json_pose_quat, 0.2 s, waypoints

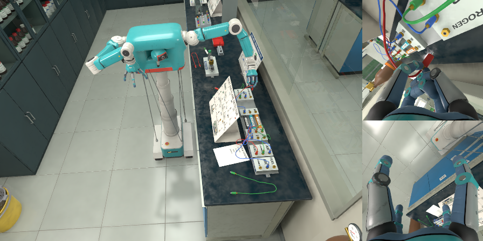R 402 -120 1290, 0 0 -100, 0 100 0, 126, tips 0 -73 123, 72 0 123, 0 72 123, -72 0 123. L 239 724 999, 71 -1 -71, -71 -1 -71, 0, tips 0 -17 96, 7 0 124, 0 17 68, -8 0 124. Base. Camera 1650 225 2226, -67 -4 -74, 3 100 -8
{"right": {"position": [0.402, -0.120, 1.290], "rotation": [0.001, 0.000, -1.000, 0.000], "gripper": 0.126, "thumb": [0.000, -0.073, 0.123], "index": [0.072, 0.000, 0.123], "middle": [0.000, 0.072, 0.123], "ring": [-0.072, 0.000, 0.123]}, "left": {"position": [0.239, 0.724, 0.999], "rotation": [0.265, -0.656, 0.650, -0.277], "gripper": 0.000, "thumb": [0.000, -0.017, 0.096], "index": [0.007, 0.000, 0.124], "middle": [0.000, 0.017, 0.068], "ring": [-0.008, 0.000, 0.124]}, "base": [0.000, 0.000, 0.000]}

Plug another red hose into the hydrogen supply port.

{"right": {"position": [0.401, -0.120, 1.290]}, "left": {"position": [0.240, 0.726, 0.970], "rotation": [0.266, -0.657, 0.650, -0.274], "thumb": [0.000, -0.023, 0.085], "index": [-0.004, 0.000, 0.118], "middle": [0.000, 0.018, 0.079], "ring": [0.002, 0.000, 0.119]}}
